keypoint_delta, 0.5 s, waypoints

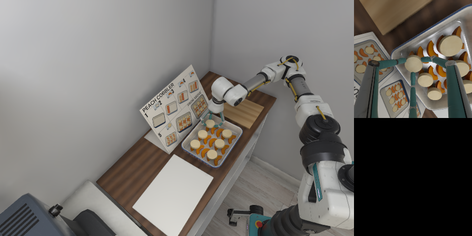R 117 937 729, -13 99 9, -13 7 -99, 47, tips 0 -29 199, 28 16 199, -25 14 199. Base. Camera 989, -6 77 64, 100 7 0

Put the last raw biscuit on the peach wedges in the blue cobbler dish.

R500508501497502485501500514t500505499i493496498m506497498 B500500500
